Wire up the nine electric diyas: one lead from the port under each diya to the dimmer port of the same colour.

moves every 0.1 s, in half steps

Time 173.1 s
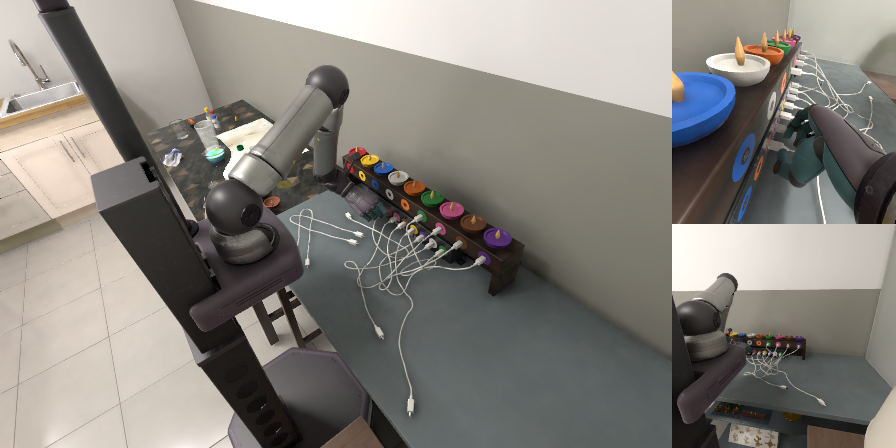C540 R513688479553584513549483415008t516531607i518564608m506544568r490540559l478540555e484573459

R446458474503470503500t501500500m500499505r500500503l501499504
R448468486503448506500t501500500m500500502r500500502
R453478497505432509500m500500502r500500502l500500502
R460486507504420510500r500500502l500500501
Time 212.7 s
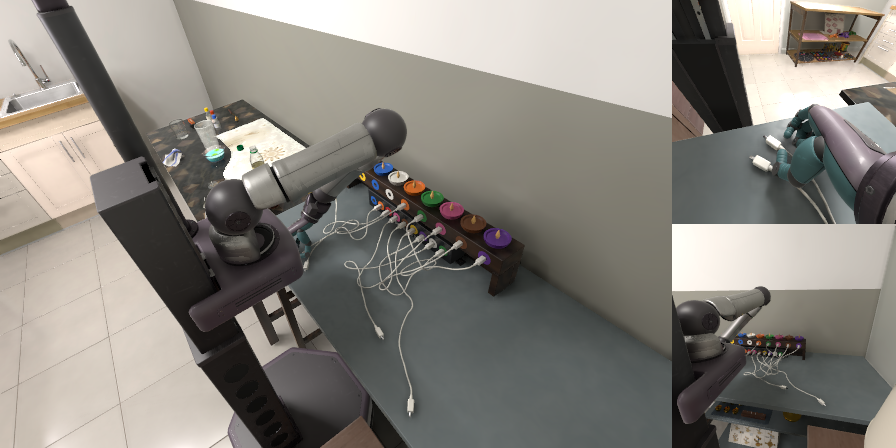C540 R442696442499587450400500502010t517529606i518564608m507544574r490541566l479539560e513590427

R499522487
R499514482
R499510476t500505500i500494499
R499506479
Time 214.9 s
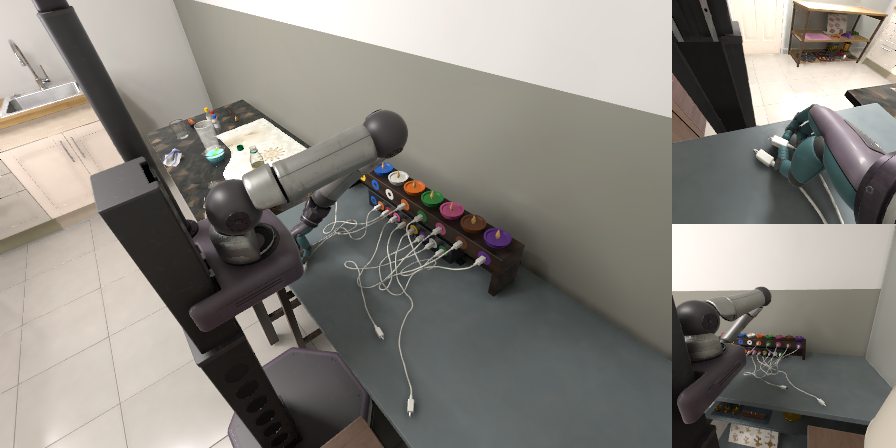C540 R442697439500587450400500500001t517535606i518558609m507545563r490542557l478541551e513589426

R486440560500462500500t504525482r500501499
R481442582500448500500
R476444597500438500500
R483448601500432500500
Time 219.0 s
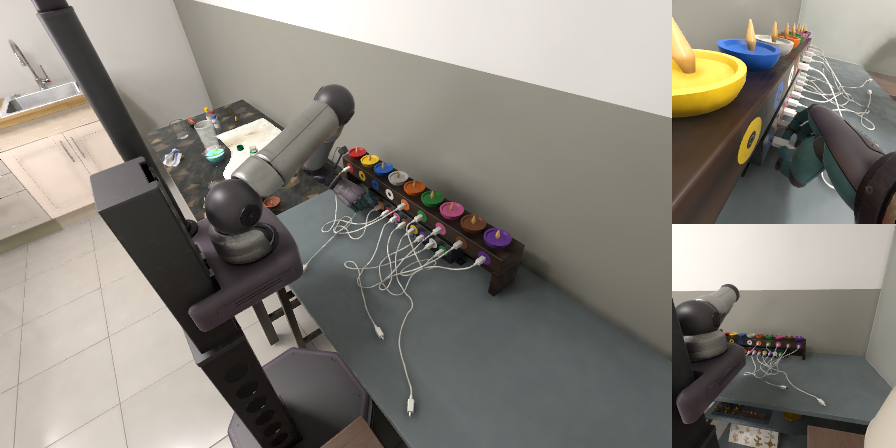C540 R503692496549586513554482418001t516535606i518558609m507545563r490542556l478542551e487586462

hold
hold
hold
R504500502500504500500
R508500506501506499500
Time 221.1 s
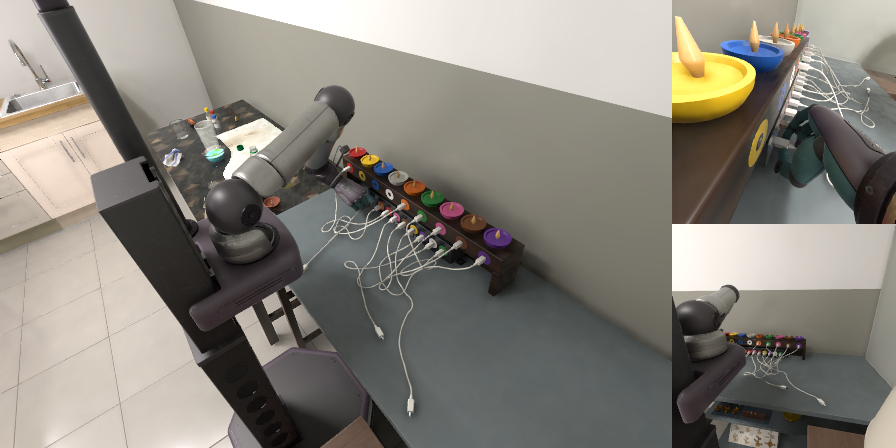C540 R504692497550586513551482416006t515531606i518561609m507545563r490542556l478542551e487587462

R494494494t500499500
R496492493i500503500
R492486491t500498500i499506500m500499502r500499502l500499501
R481474485t501498500i499503499m500499506r500499504l500499503
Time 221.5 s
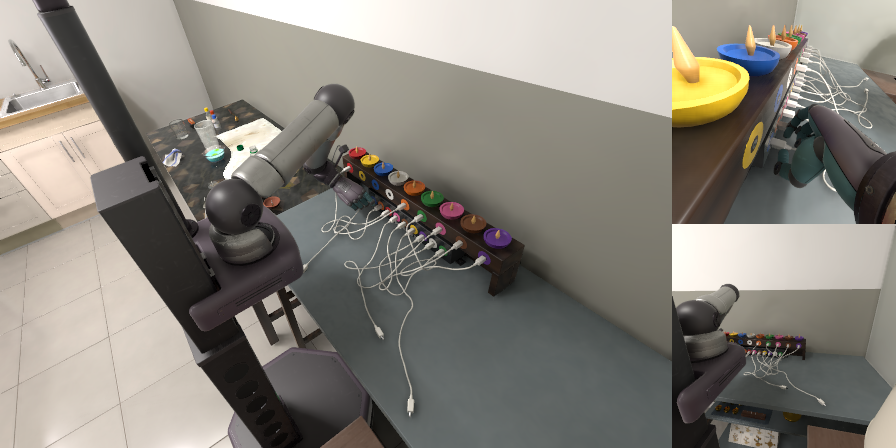C540 R503691496550586513551482416010t515530606i518566609m507544564r490542557l478541552e487586462

R467464476501504501500m500498507l500499503
R450456462501514501500t502499500i500499499m499499507r500499506l501499505
R439454450501528501500m499500505r500499505l500499503
R435458440503546503500m500501504r500499505l500500503
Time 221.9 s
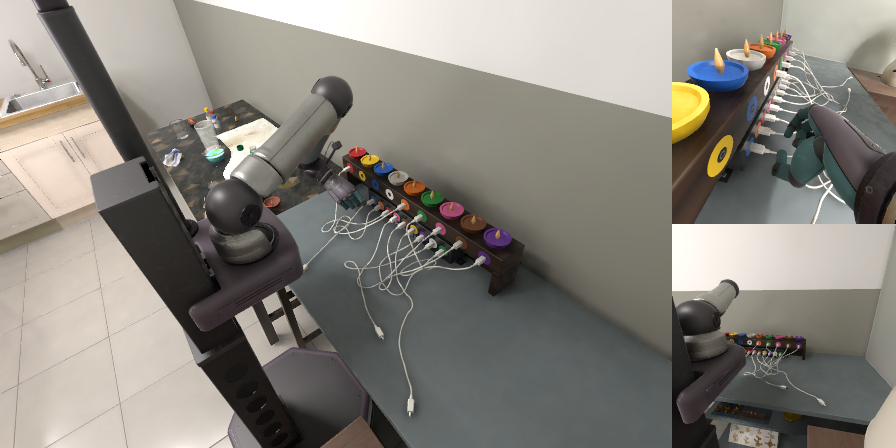C540 R495684490550586509544484411011t517528606i517566608m506543572r490540564l478540557e486581461

R437466439503564503500i500499500r500500502l500500502
R439474436506576503500r500500502e522510485
R442480436506584503500l501500501e527512480
R444486438506586503500l501500501e533512474
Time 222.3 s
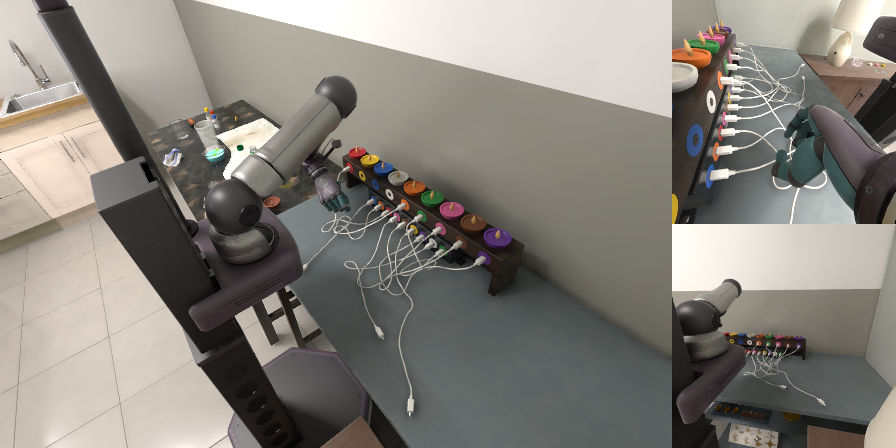C540 R485680480549587491504487401011t517528606i517565608m507544574r490540566l479540558e489580458

R444492438504586502500
R444496438506588500500
R446500438506588500500
R446502438506588500500
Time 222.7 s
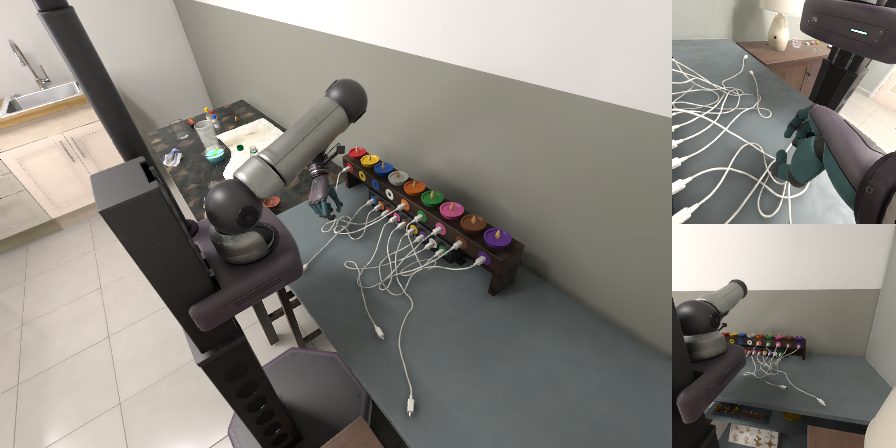C540 R477679470541587474463490408011t517528606i517565608m507544574r490540566l479540559e495581453

R446504438507588499500
R445506436506588497500
R445508436506586497500
R447512435504586496500
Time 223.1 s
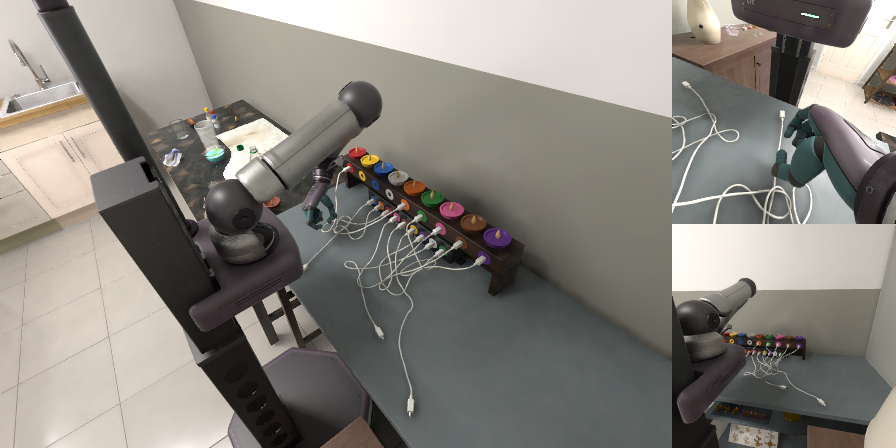C540 R467681458524588459421494440011t518528606i517565608m507544574r490540566l479540559e502579442

R448514436504586496500
R448516436504588496500e548496397
R448520436504588496500e554512377
R449522435504584496500e552520368
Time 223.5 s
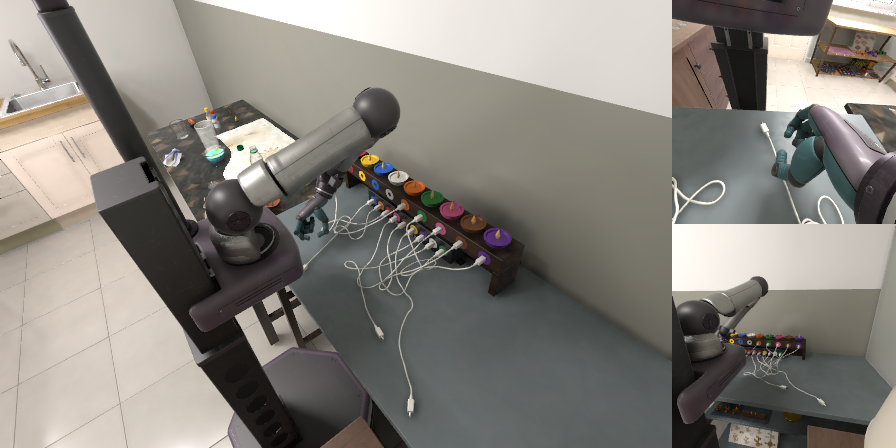C540 R458684448505589454401498484011t518528606i517565608m507544574r490540566l479540559e510578427

R451528436502578496500e547532367
R458534444502564496500e534534391
R465542451501548499500e525534419
R478540463501530499500
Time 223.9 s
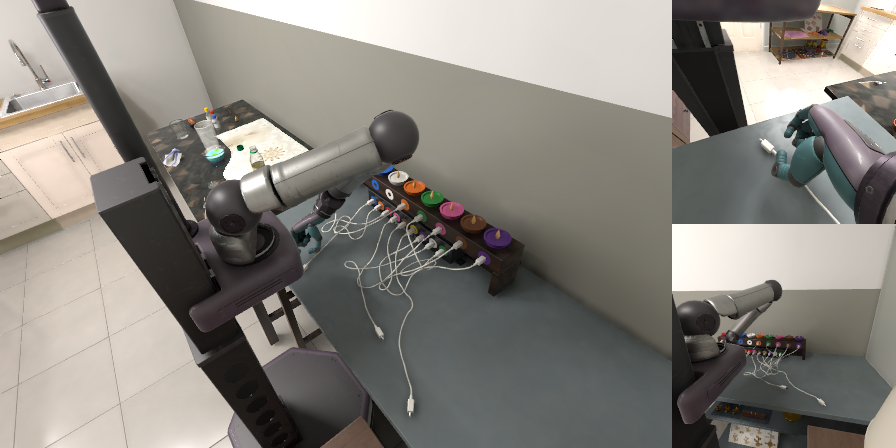C540 R451690439491589455402500519011t518528606i517565608m507544574r490540566l479540559e516583408

R487534474
R495522486
hold
hold
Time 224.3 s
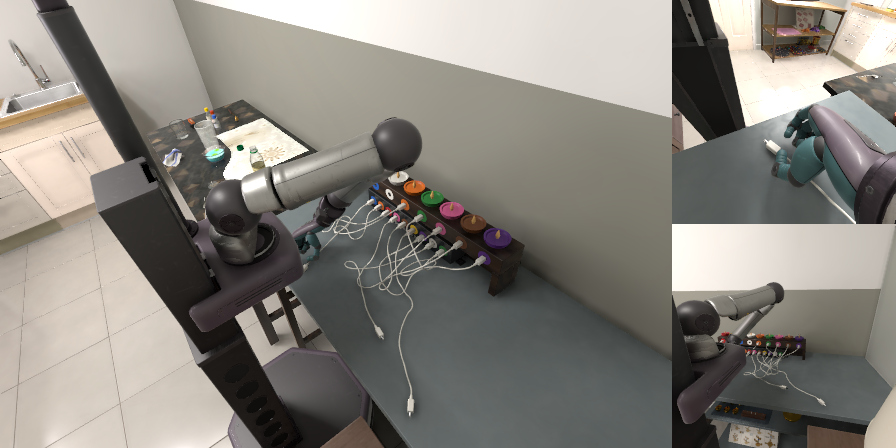C540 R450693437489589456403500523011t518528606i517565608m507544574r490540566l479540559e517586406

hold
hold
R500508492500504500500
R502514487500508500500
R500522483501510499500
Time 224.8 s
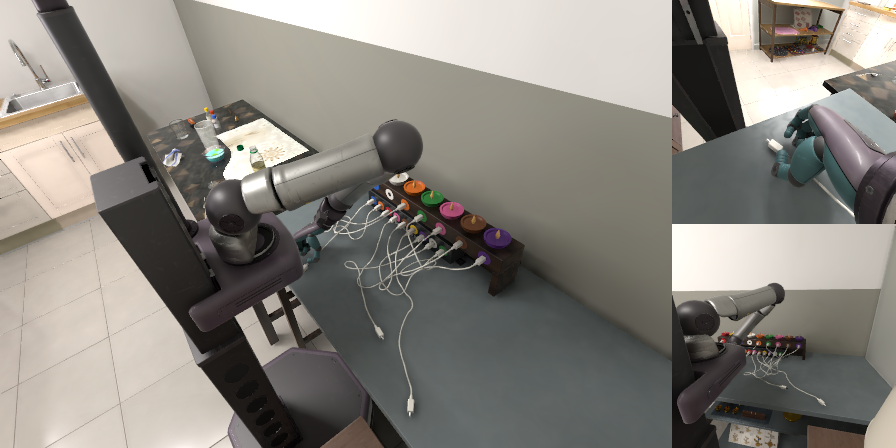C540 R450695436488589456403500525011t518528606i517565608m507544574r490540566l479540559e517587405

R500526483501510499500
R499526484
R497522489t500505500i501495500
R497516494
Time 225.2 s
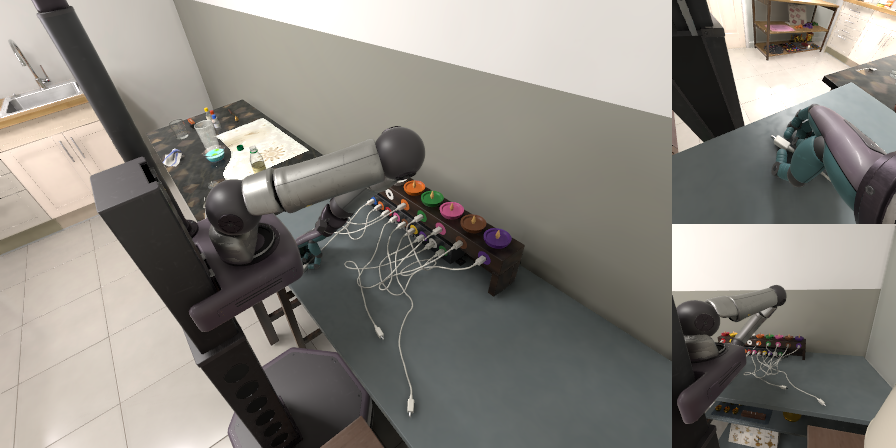C540 R450699434487589457404500529007t518531607i518563608m507544574r490540566l479540559e518589403

R499512496i501495500
Rt500502500i500495500
Ri500499500
Rt500501499i500496498r500500499
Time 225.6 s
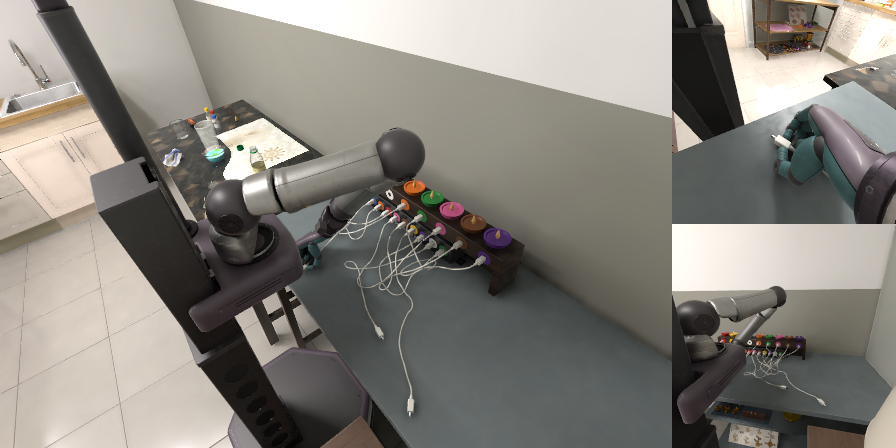C540 R450700433487589457404500529003t518533606i518560608m507544574r490540566l479540559e518590403

Rt501511493i502487492m500500498r500500497l500500499
Rt503520487i505480486m500500497l500500497
Rt503522486i505479485m500500497r500500497
Rt503524485i505477484m500500497r500500497l501500498
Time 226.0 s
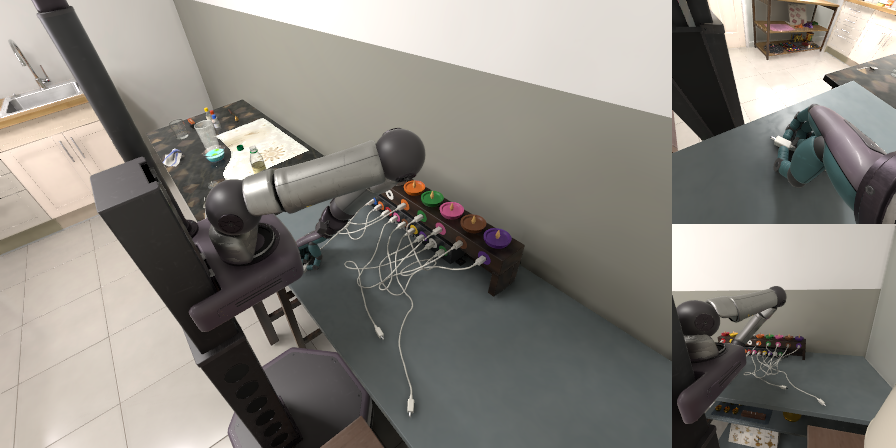C540 R450700433487589457404500529001t517534605i518558607m507544571r490540563l479540556e518590403

Rm500500497r500500497l501501498
Rm500500497r500500497l500501498
Ri505477483m500500497r500500497l500500498
Rm500500497l500500498
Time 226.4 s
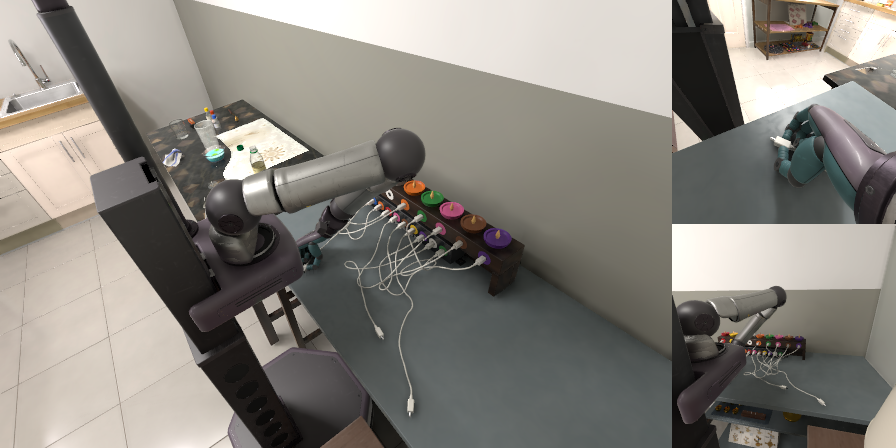C540 R450700434487589457404500529001t517534606i519558608m507544567r490540559l479540554e518590403

Rm500500497r500501497l500501498
R499498499
R499492499m500501498l500501498
R500478503500498500500t504523484m500501498r499501499
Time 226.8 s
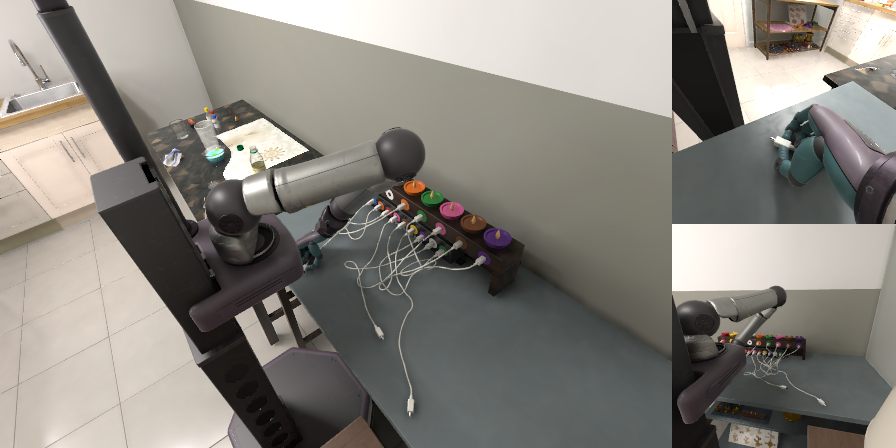C540 R450700434487589457404500529001t517535606i519558609m507544564r491541557l478541552e518590403

R500458508500492500500
R502440523500478500500
R503430538500460500500r500502499
R507426554500442500500
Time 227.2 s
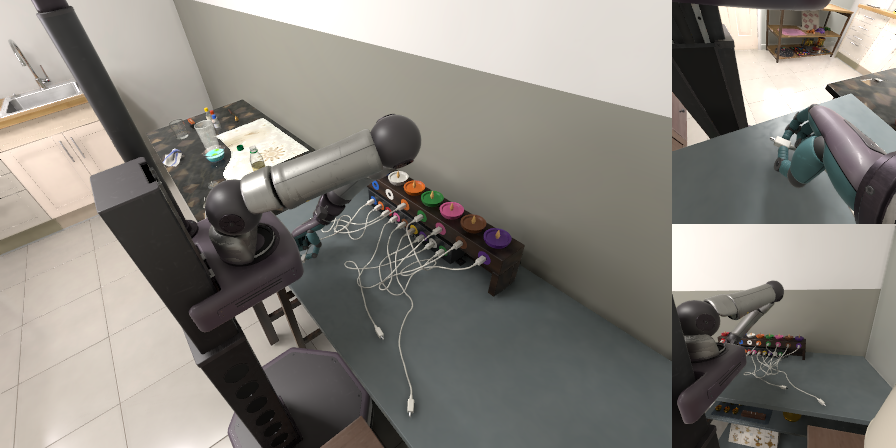C540 R450692437492589456402500519001t517535606i519558609m507545563r490542556l478542551e517584406

R508426564500428500500
R512428571500420500500
R518434571499416499500
R526442569499416499500
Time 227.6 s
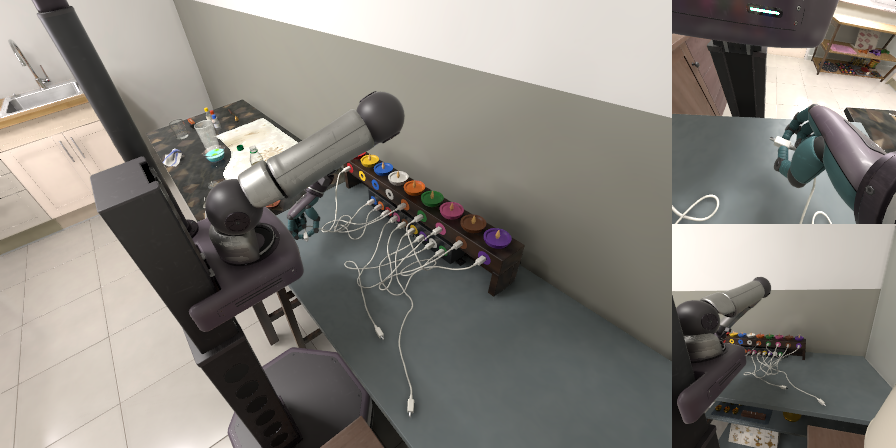C540 R453680448511589457403500477001t517535606i519558609m507545563r490543556l478542551e511579423

R536452567499416499500
R545458565500416500500
R549464564500414500500
R551464562500414500500e459492564
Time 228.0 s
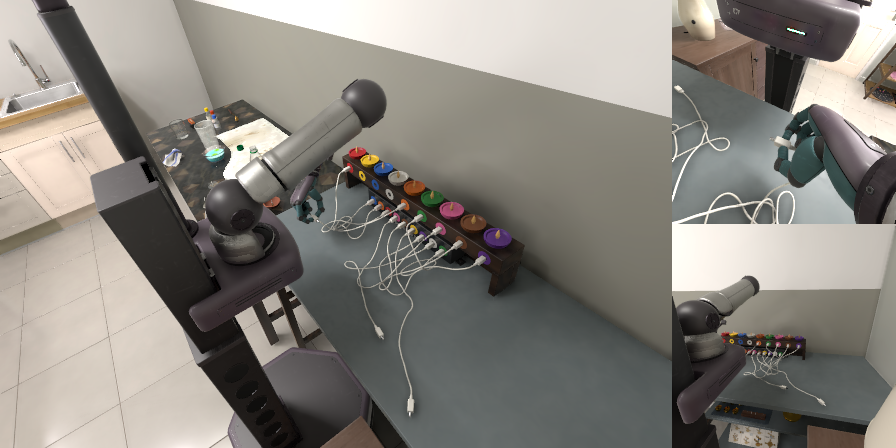C540 R462672461531590468429500430001t517535606i519558609m507545563r490543556l478542551e504577438

R552466561499416499500e462492556
R555468558499416499500e465488544
R557470551500416497500e469482532
R558476544500414497500e473474520
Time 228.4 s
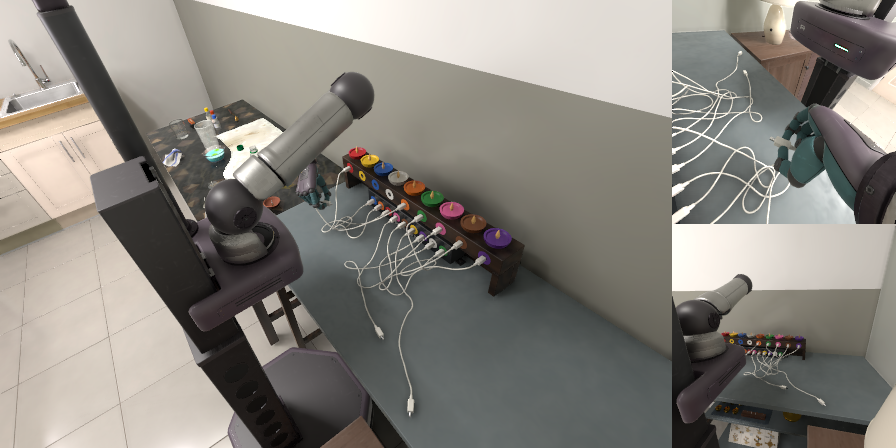C540 R472667471543589486469500405001t517535606i519558609m507545563r490543556l478542551e498575445

R560484537500414497500e464456515
R561494533500416497500e469454508
R561502533500416497500
R563512531500418500500
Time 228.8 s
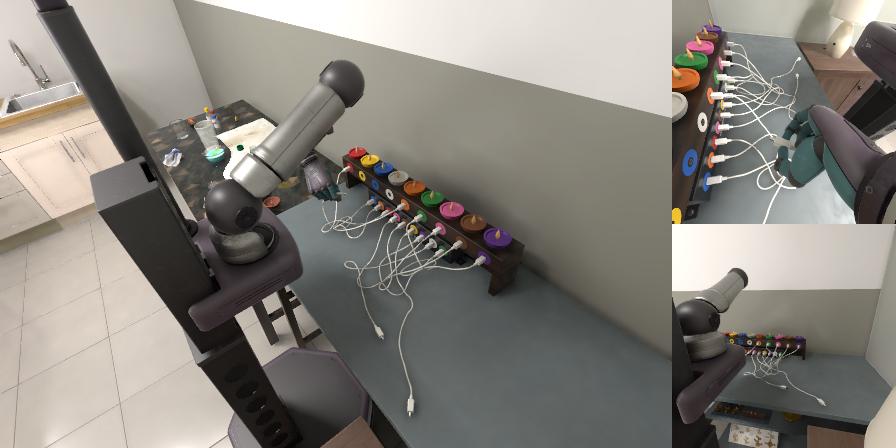C540 R482666478545589508516500401001t517535606i519558609m507545563r490543556l478542551e494569447

R564524533500420500500i506477481
R566530534500430500500
R565532537501446499500
R565530537501464499500
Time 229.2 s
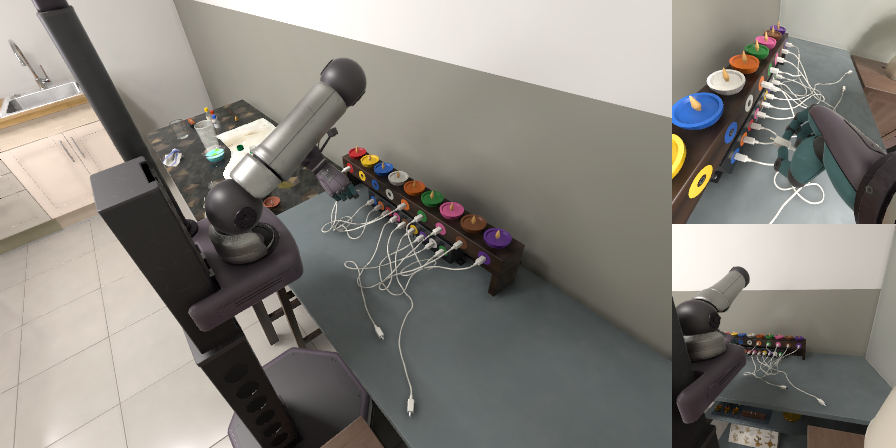C540 R492671485539589523551500414001t517535606i518558609m507545563r490543556l478542551e495567445

R561524536
R550516530
R536508521
R521502510
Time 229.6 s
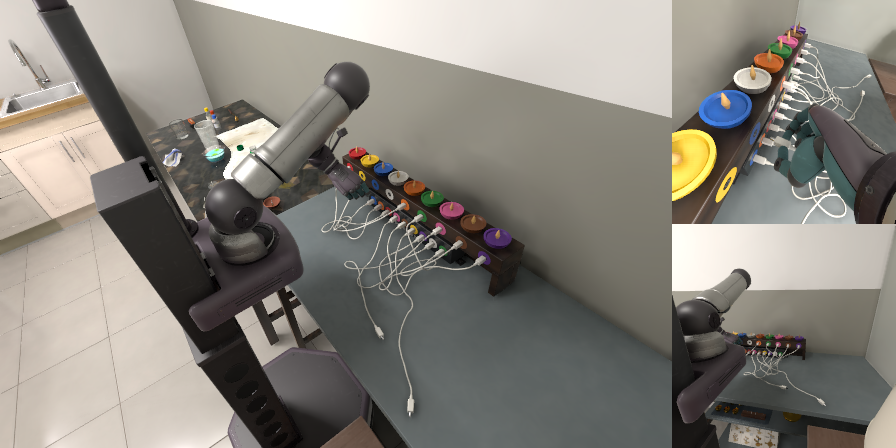C540 R500674490538589526556500417001t517535606i518558609m507545563r490543556l478542551e496569444

hold
R503498500
hold
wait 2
R506498500499496501500
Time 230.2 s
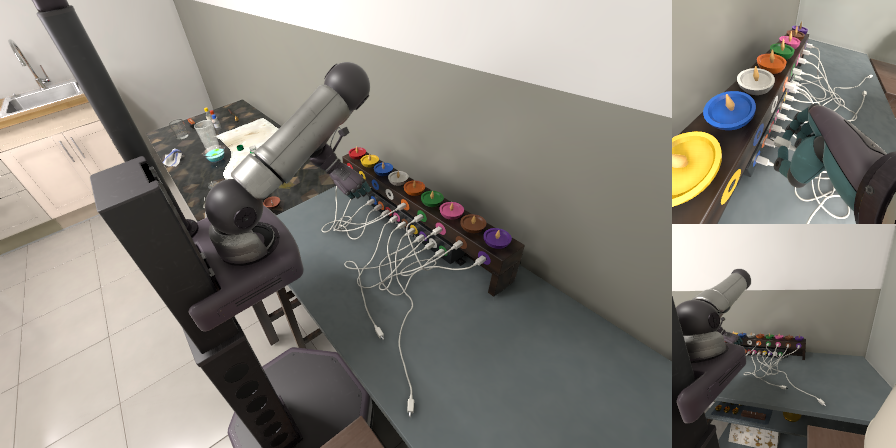C540 R501674491538589526556500417001t517535606i518558609m507545563r490543556l478542551e496570444

R513496505499492501500
R518496508499492501500
R518496508
R515498507
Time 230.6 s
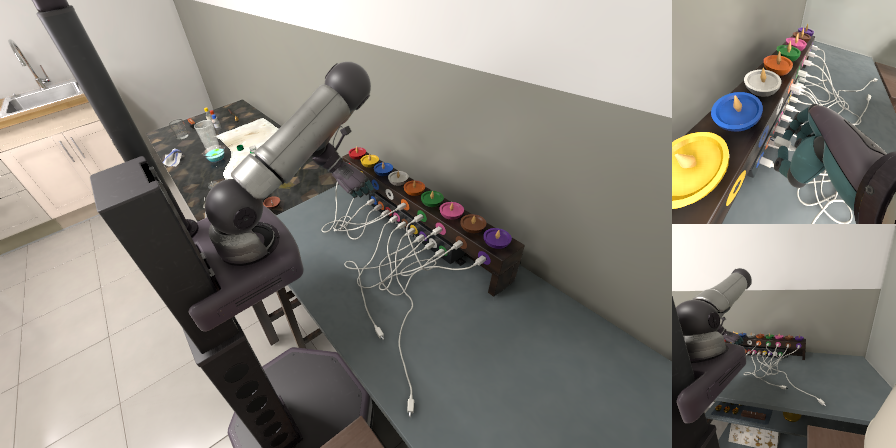C540 R503674492536589526559500419001t517535606i518558609m507545563r490543556l478542551e497569443

R514498506
R510498505500502500500
R508498503500504500500
R507498504500508500500
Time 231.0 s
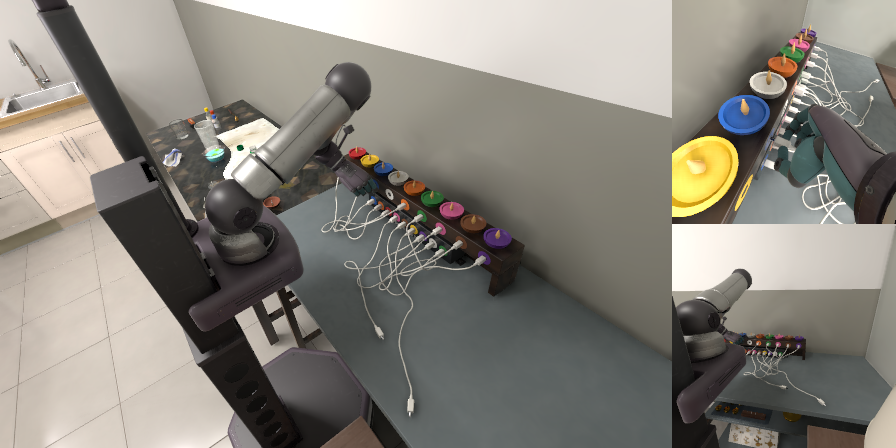C540 R505674493536589526558500419001t517535606i518558608m507545563r490543556l478542551e497570443

R507498504500510500500
R510498507500512500500
R513498507500510500500
R513498507
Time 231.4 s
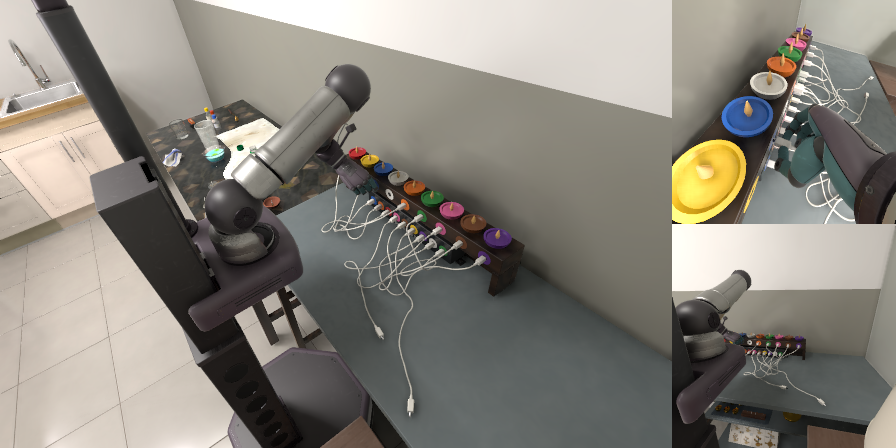C540 R506674494538590523554500416001t517535606i518558609m507545563r490543556l478542551e497571445

R514498506t505523485
R511498506
R511498506503502500500
R511498506
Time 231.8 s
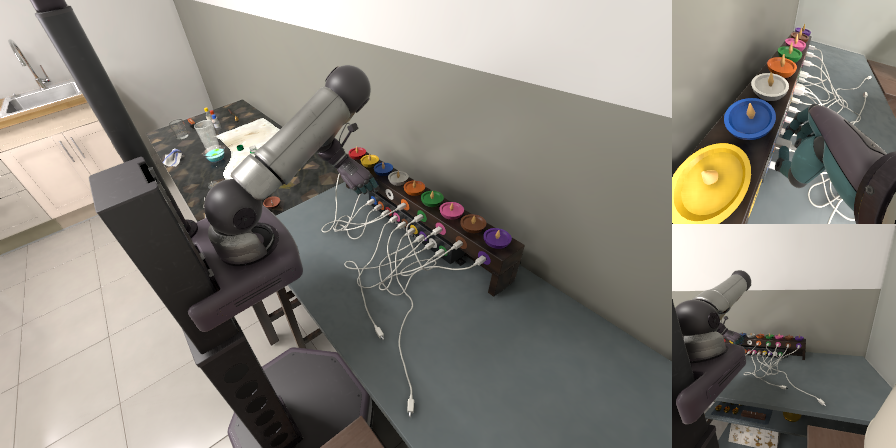C540 R507674494538590523553499415001t516535606i518558609m507545563r490543556l478542551e497571445

hold
hold
R507498504
R504498502t504517490i504481486e504506499
R500498500t501506497i501493496
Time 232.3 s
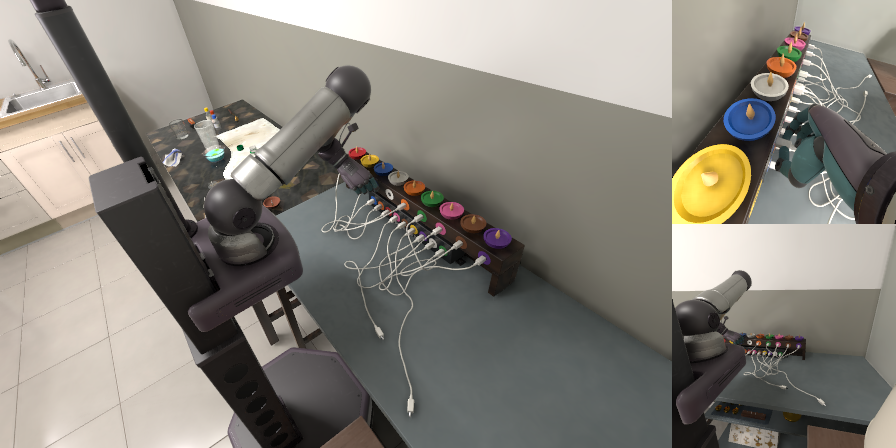C540 R507674494538589523552500415001t516535606i518558609m507545563r490543556l478542551e497571444

R499498499500500500500t500499500i500501500
R497498497t500496501i500503500
R494496494t500495500i499504500
hold
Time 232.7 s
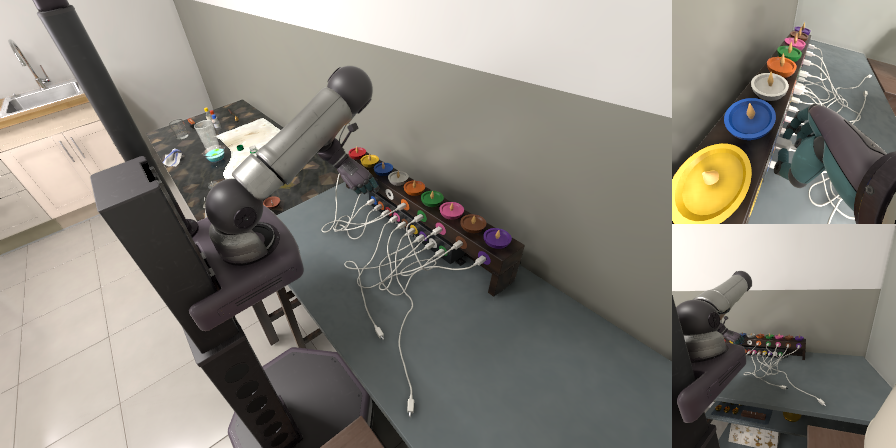C540 R507674495538590523552500415007t515531606i518562609m507545563r490543556l478542551e497572444

R494494494t501500500i499503500m500500501
R494490494i500501499m500499505r500499502l500499501
R490486493t501500500i500501499m500500506r500498506l501498505
R482476484t501499500m500500506r500498504l500498504
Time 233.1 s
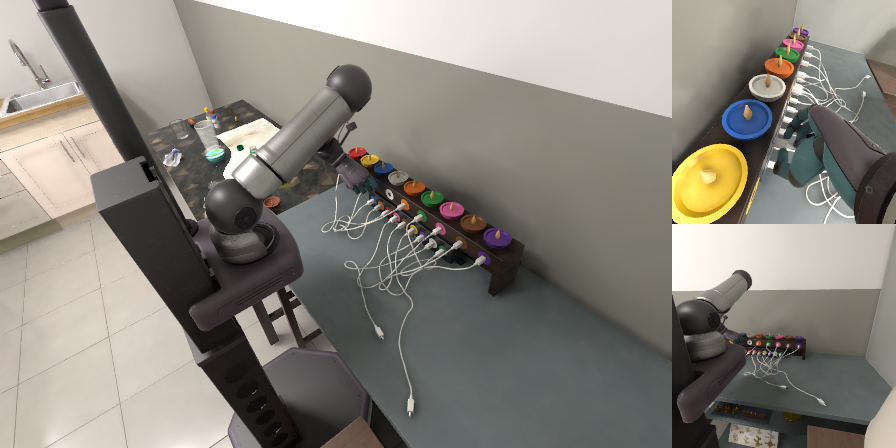C540 R506672494538590523552500415008t516531606i518563608m507544568r490541559l479540554e497571444

R470466474500502500500m499500506r500499506l500499503
R460462449500510500500r500499505l500499505
R458464424500522500500m500499503r500499505
R467478393500538500500m500500502r500500502
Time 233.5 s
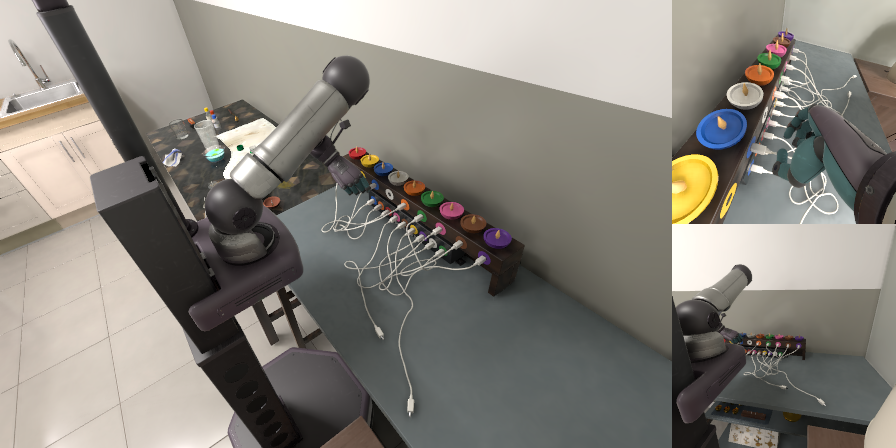C540 R500667485540589521546500411008t517530606i518564608m506543573r490540565l478539559e496565441

R479490371500552500500r500500501
R490502355500562500500e526490443
R496508347500568500500
R499514344500572500500
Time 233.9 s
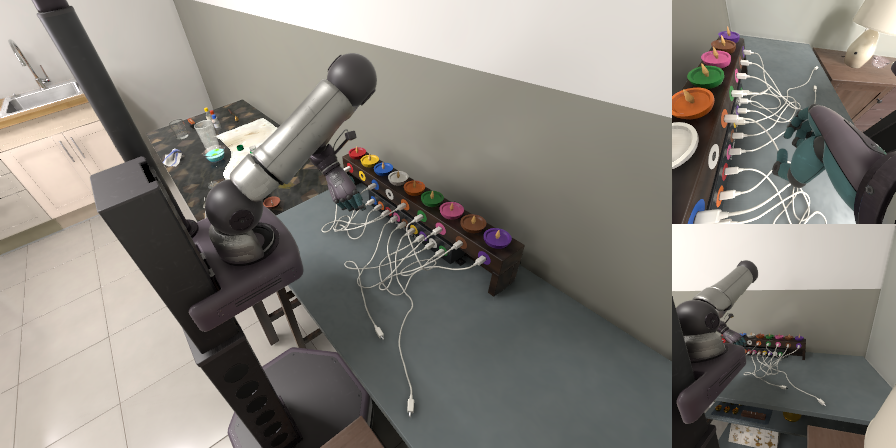C540 R498667462544589507514501401008t517530606i518564608m506544574r490540566l478539559e499562432

R498518344500572500500
R500522346499572501500
R500526346497572500500e532502409
R500530346499570501500
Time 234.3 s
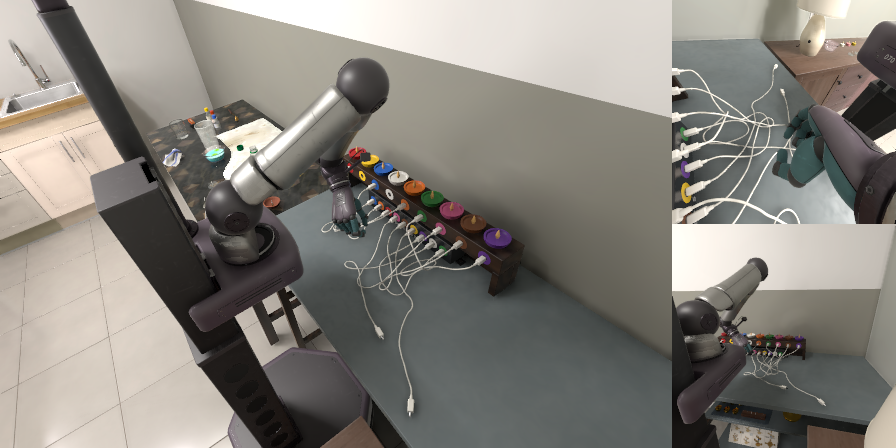C540 R498671436543589488474500404008t517530606i518564608m506544574r490540566l478539559e504561419

R498532347500570500500
R500534349500570500500
R501536350500570500500
R501540350499568501500e510512383
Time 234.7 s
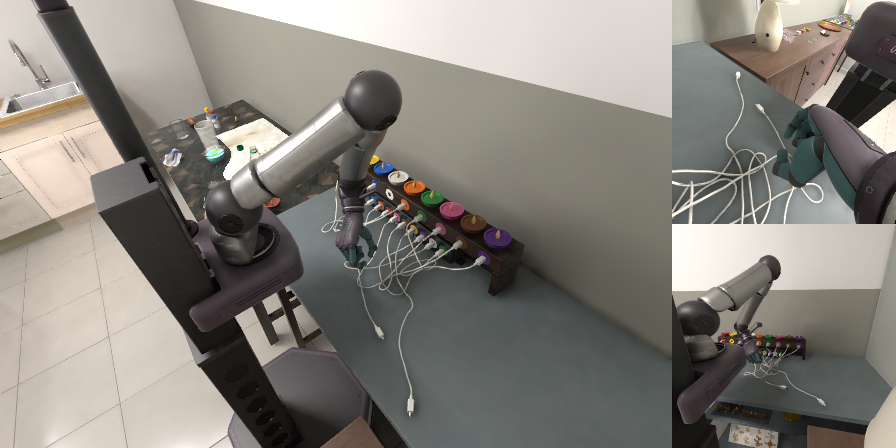C540 R499677411536589473438500421008t517530606i518564608m506544574r490540566l478539559e507561402

R500544351499568501500e506516381
R500548354500566500500e500520381
R501550361499562499500e496524388
R503554381500550500500
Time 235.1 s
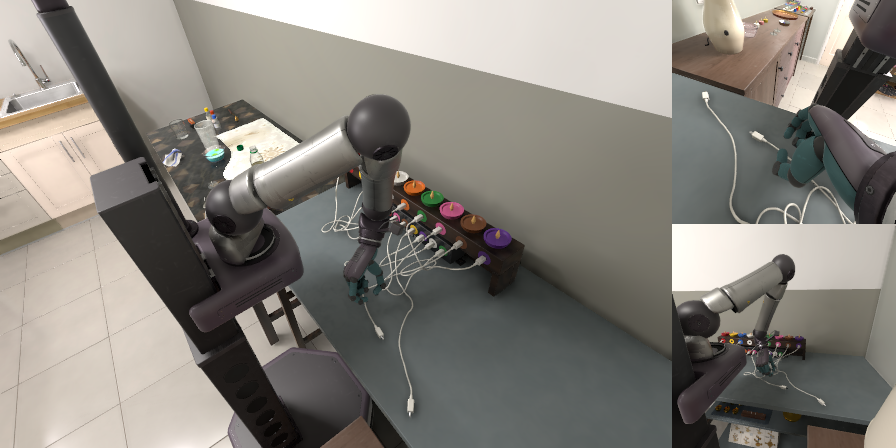C540 R498685387523589461414500449008t517530606i518564608m506544574r490540566l478539559e508564382

R505556407500536500500
R506550439500520500500
R505538465
R502522484
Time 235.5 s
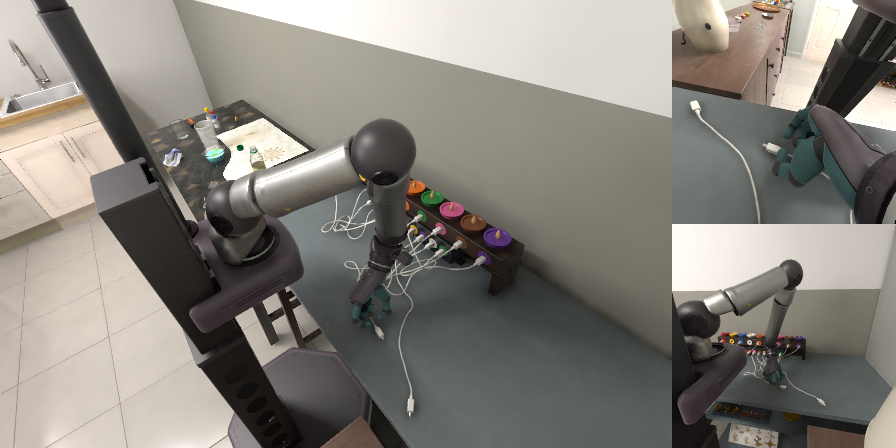C540 R500692377518589459409500459008t517530606i518564608m506544574r490540566l478539559e509570373

hold
R497504497
hold
R497500500
hold
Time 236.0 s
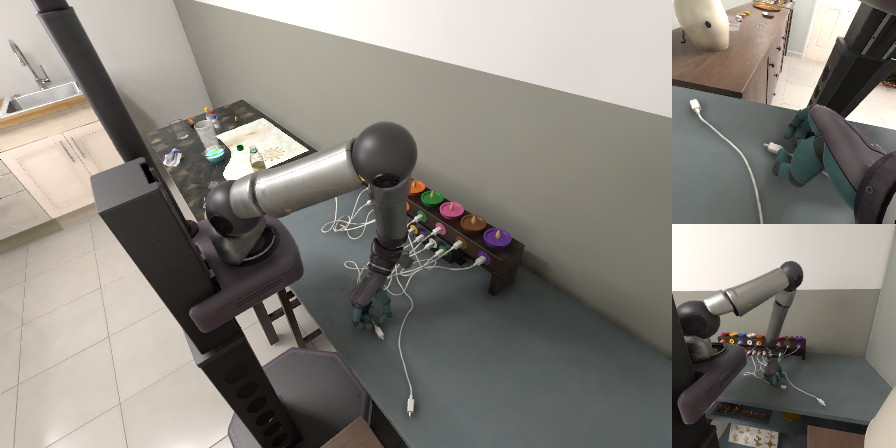C540 R500693377518589458409500459008t517530606i518564608m506544574r490540566l478539559e509571373

hold
hold
R499498501
R497498503
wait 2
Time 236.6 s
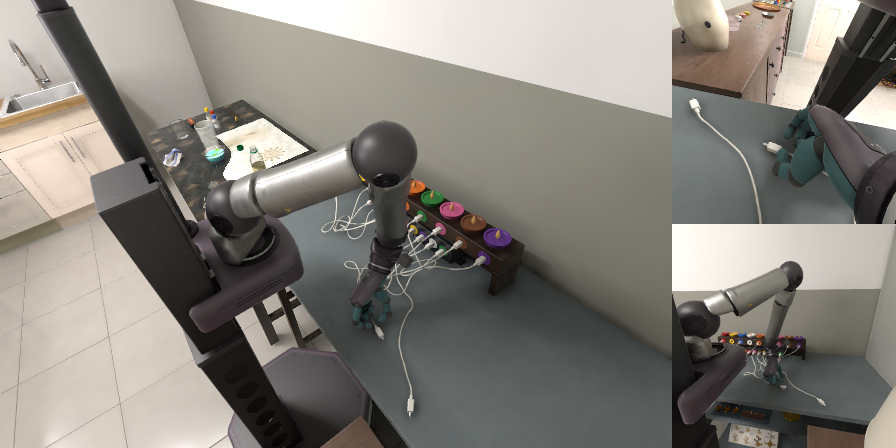C540 R499693377518589459409500459008t517530606i518564608m506544574r490540566l478539559e509571373

hold
R502506496500496500500
R504514493500490500500
R506522492500486500500
R506526489501488499500
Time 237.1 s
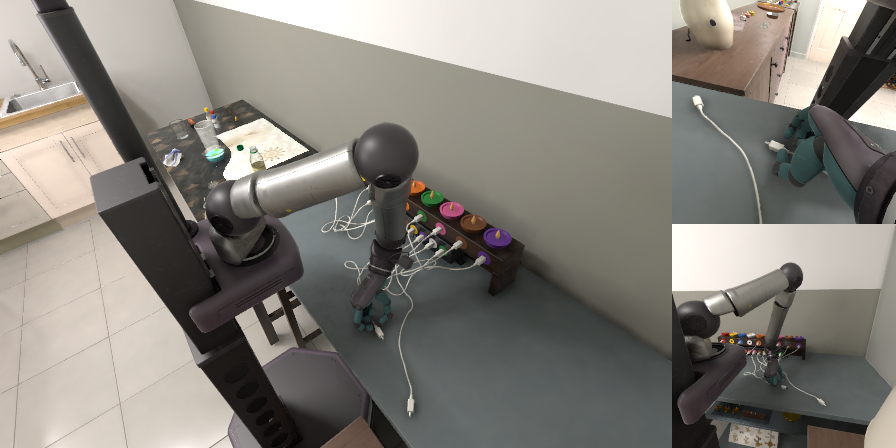C540 R500695376520589459410500456008t517530606i518564608m506544574r490540566l478539559e510572374

R505526490501492499500
R503522492t500505500i500495500
R500516494
R500510497i501495500
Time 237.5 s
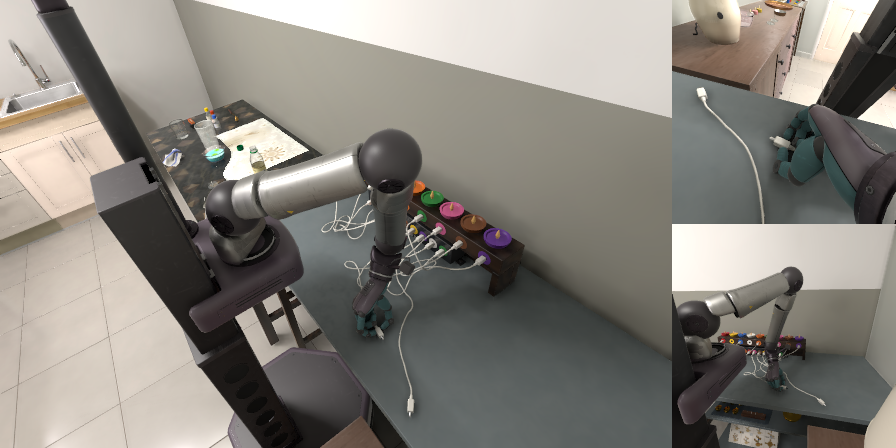C540 R501699375522589460412500453005t517532606i518562608m506544574r490540566l478539559e511575375

R499506499i501495500
Rt501501499i501496498
R499502499t502511493i503487492m500500497r500500497l501501498
Rt503520487i504480485
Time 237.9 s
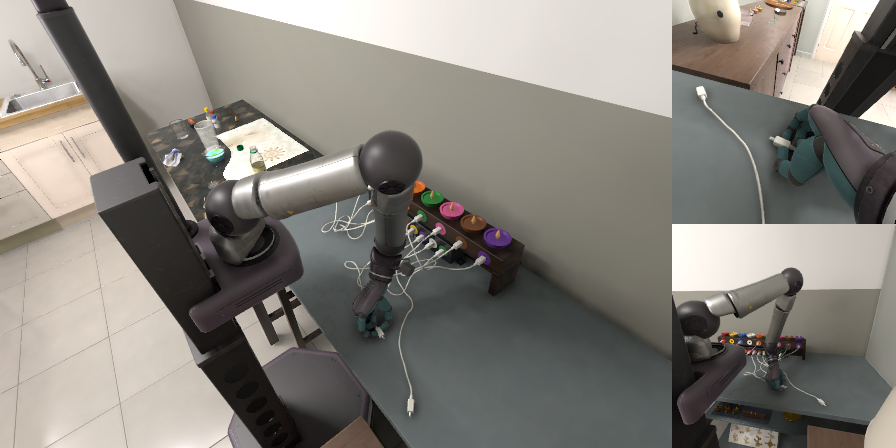C540 R501700375522589460412500453002t518534606i519559608m506544574r490540566l478539559e512576375

R499494499t503521486i502479484m500500497r500500497l501501497
R496484501t504523485i499478484m500500497r500500497
R495466513500494500500m500500497r500500497l500500498
R496450528500486500500m500500497r500500497l500500498
